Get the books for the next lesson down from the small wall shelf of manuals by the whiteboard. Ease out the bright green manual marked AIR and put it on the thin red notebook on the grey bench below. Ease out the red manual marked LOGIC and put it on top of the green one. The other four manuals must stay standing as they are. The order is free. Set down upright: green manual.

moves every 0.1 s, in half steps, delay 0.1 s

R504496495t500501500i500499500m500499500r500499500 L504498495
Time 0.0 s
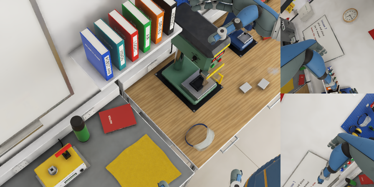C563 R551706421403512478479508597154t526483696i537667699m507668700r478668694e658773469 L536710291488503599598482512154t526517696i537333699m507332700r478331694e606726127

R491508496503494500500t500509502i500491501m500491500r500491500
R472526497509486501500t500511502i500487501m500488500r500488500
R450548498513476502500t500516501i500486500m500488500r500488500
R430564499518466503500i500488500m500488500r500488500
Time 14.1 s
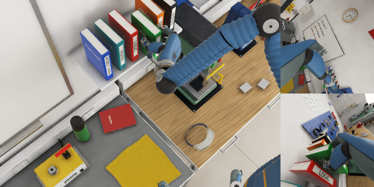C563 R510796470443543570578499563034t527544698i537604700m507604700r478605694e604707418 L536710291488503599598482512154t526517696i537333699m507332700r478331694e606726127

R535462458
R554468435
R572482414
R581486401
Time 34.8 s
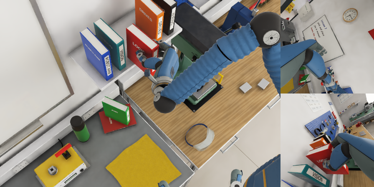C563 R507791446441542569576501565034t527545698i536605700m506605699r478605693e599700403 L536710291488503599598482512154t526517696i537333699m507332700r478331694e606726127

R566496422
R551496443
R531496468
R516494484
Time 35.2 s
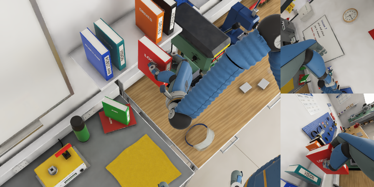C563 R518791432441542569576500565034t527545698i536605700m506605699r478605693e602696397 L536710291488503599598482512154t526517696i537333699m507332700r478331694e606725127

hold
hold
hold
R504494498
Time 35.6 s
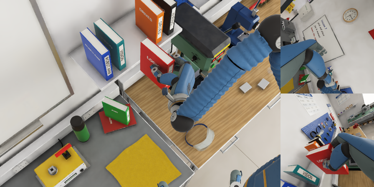C563 R520791430441543569576500565034t527545698i536605700m506605699r478605693e602696397 L536710291488503599598482512154t526517696i537333699m507332700r478331694e606725127

R504494498502500501500
hold
hold
Rt501527492i500484495
hold
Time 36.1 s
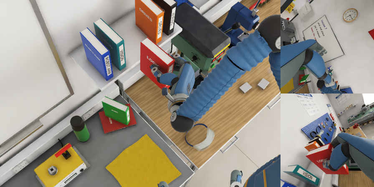C563 R520791430441542569576500565034t527545698i536605700m506605699r478605693e602696396 L536710291488503599598482512154t526517696i537333699m507332700r478331694e606726127

hold
R499520492502496501500
R493550485502494501500
R485586477502490501500e422548488
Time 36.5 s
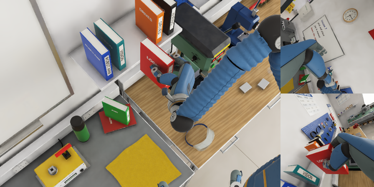C563 R520792430441542569576500565034t527545698i536604700m506605699r478605693e601696396 L536710291488503599598482512154t526517696i537333699m507332700r478331694e606725127

R479610470502488501500
R478622469502486501500
R478626469501486498500
R481626469501484498500
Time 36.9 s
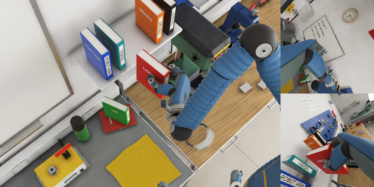C563 R516809426437541566572500569034t526545698i536604700m506605699r478605693e588704394 L535710291488503599598482512154t526517696i537333699m507332700r478331694e606725127

R481626469498484499500
R482626467498484499500
R481626469498486499500
R477626471498484499500
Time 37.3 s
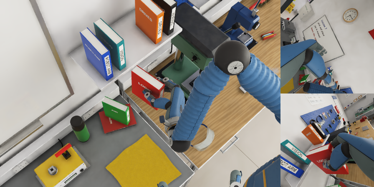C563 R511831421431540561566498575034t526545698i536604700m506605699r478605693e572718388 L536710291488503599598482512154t526517696i537333699m507332700r478331694e606725127

R472626477498484499500
R464624489501482498500e434610485
R457620501501482498500
R451610514500484497500
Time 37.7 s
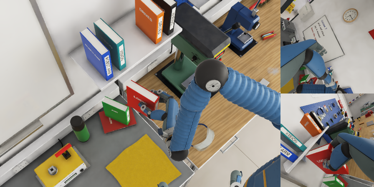C563 R505853417427540555559498581034t526545698i536604700m506605699r478605693e559735383 L536710291488503599598482512154t526517696i537333699m507332700r478331694e606725127

R445596525498486499500
R440582538
R438570549498494499500
R432556560498494499500
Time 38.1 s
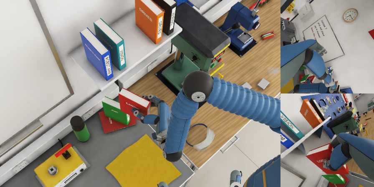C563 R495871420423540550553497585034t526545698i536604700m506605699r478605693e552752383 L536710291488503599598482512154t526517696i537333699m507332700r478331694e606725127

R429546567
R429536575
R428530576500496500500t500527492
R430524580500496500500
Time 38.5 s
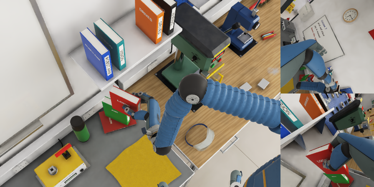C563 R483882430422540548551497586034t526545698i536604700m506605699r478605693e550762386 L536710291488503599598482512154t526517696i537333699m507332700r478331694e606725127

R431520579500494500500
R442514567
R457508553
R475500531
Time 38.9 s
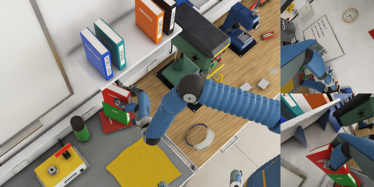C563 R471888443421540546549496587034t526545698i536604700m506605699r478605693e550770391 L536710291488503599598482512154t526517696i537333699m507332700r478331694e606725127

hold
hold
hold
hold
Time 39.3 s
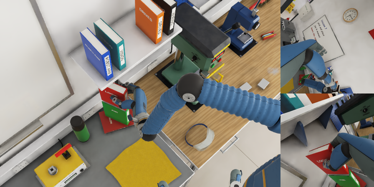C563 R468889447421541545548497588034t526545698i536604700m506605699r478605694e550772392 L536710291488503599598482512154t526517696i537333699m507332700r478331694e606725127

hold
hold
hold
hold
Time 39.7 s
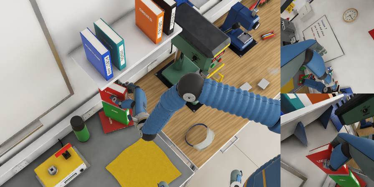C563 R467889447421541545548497587034t526545698i536604700m506605699r478605694e550771392 L536710291488503599598482512154t526517696i537333699m507332700r478331694e606726127

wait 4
R502492497
hold
hold
R504502498
R504510498499498502500
R504520498
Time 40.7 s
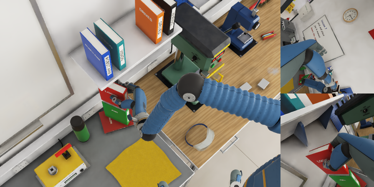C563 R467889447421541545548497587034t526545698i536604700m506605699r478605694e550771392 L536710291488503599598482512154t526517696i537333699m507332700r478331694e606726127

R503520500
R504520501499498502500
R504522501t501520495i500488497m501494498
Rt500507498i500496499m500498499r500499500
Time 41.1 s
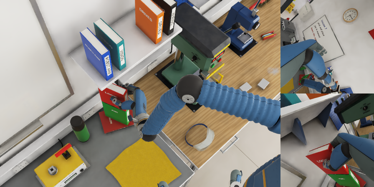C563 R467893447420541544548498588034t526545698i536604700m506605699r478605694e549775392 L536710291488503599598482512154t526517696i537333699m507332700r478331694e606726127

R504504498t500499500i500501500m500501500r500501500
R505500496498500499500t500498500i500502500m500502500r500503500
Rt500498500i500503500m500504500r500504500
Rt500497500i500504500m500504500r500504500
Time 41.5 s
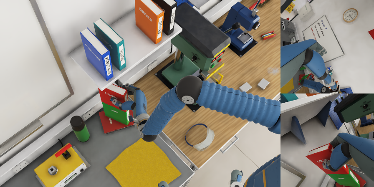C563 R467895447420540544547498588038t526542698i536606700m507606699r478606694e549777393 L536710291488503599598482512154t526517696i537333699m507332700r478331694e606725127

Rt500489500i500512500m500511500r500511500
Rm500510500r500511500
Ri501507500
R503496500
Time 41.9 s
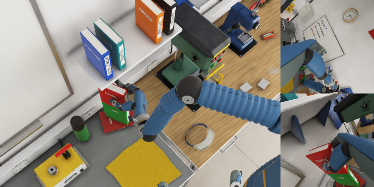C563 R467895447420541544547498588060t526532698i536618700m506618699r478619694e549777393 L536710291488503599598482512154t526517696i537333699m507332700r478331694e606726127

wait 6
R503498500
hold
hold
R525494489t500495500i500505500m501505500r500505500
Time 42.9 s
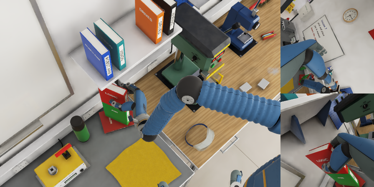C563 R467895447420541544547498588062t526531698i537618700m506619699r478620694e549777393 L536710291488503599598482512154t526517696i537333699m507332700r478331694e606726127

R550490475
R574488462
R583486456t500497500i500503500m500502500r500502500
R588486453t500490500i500510500m500510500r500510500
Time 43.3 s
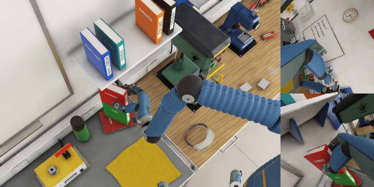C563 R475895443420541543547498588071t526526698i537623700m507624699r478625694e550773392 L536710291488503599598482512154t526517696i537333699m507332700r478331694e606726127

R591488452t500486500i500514500m500514500r500513500
R596486448m500511500
R601486445
R604484444
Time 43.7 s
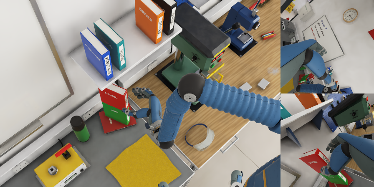C563 R488893435420541543547498588097t526514698i537636700m507636699r478637694e550770391 L536710291488503599598482512154t526517696i537333699m507332700r478331694e606726127

R600484446
R583486456e493498475
R563488467
R537492482
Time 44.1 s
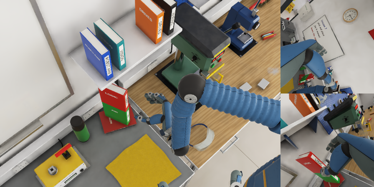C563 R505891426420542543547498588099t526512698i537637700m507637699r478638694e549767389 L536710291488503599598482512154t526517696i537333699m507332700r478331694e606726127

hold
hold
R503498500
hold
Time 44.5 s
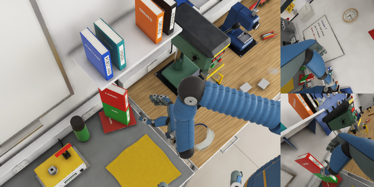C563 R509890424420541544547498588099t526512698i537637700m507637699r478638694e549767387 L536710291488503599598482512154t526517696i537333699m507332700r478331694e606726127

hold
hold
hold
hold
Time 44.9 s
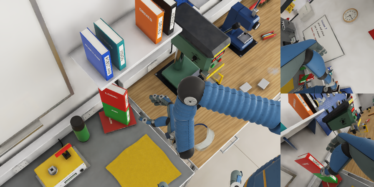C563 R509890424420541544547498588099t526512698i537637700m507637699r478638694e549768387 L536710291488503599598482512154t526517696i537333699m507332700r478331694e606726127

hold
hold
hold
hold
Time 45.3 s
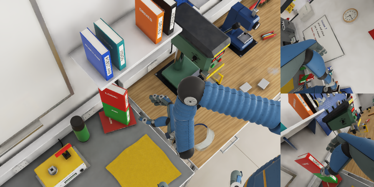C563 R509890424420541544547498588099t526512698i537637700m507637699r478638694e549768387 L536710291488503599598482512154t526517696i537333699m507332700r478331694e606726127

hold
hold
hold
hold
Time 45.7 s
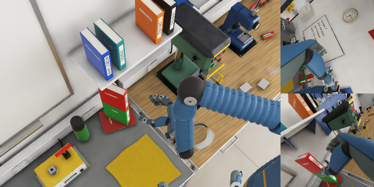C563 R509890424420541544547498588099t526512698i537637700m507637699r478638694e549768387 L536710291488503599598482512154t526517696i537333699m507332700r478331694e606726127

done
